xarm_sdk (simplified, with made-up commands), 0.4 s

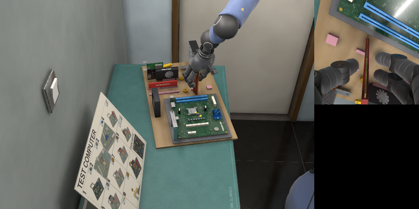R 804 -121 890, 17 -26 -95, 81 59 -1, 24, tips 0 -24 176, 15 22 178, -15 22 178. Base. Camera 830 1218 1939, 8 -74 -67, -100 -9 -3
arm.set_servo_cartesian([804.2, -120.6, 890.2, -179.4, 18.0, 126.4])
arm.set_gripper_position(132)
arm.move_thumb(0.0, -23.8, 176.5)
arm.move_index(15.2, 22.4, 177.9)
arm.move_middle(-15.2, 22.5, 177.8)
base.move(0.0, 0.0, 0.0)

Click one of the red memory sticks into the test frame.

arm.set_servo_cartesian([805.7, -123.4, 890.2, -179.5, 1.3, 125.9])
arm.set_gripper_position(131)
arm.move_thumb(0.0, -23.9, 176.4)
arm.move_index(15.2, 22.5, 177.8)
arm.move_middle(-15.2, 22.6, 177.7)
